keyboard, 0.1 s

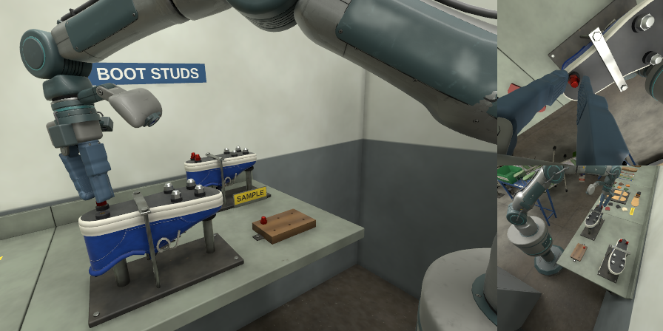R -287 152 449, 13 99 -5, 92 -14 -36, 20. Camera 353, -2 25 97, 100 7 0

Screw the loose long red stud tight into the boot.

> d1 f1 w2 q13
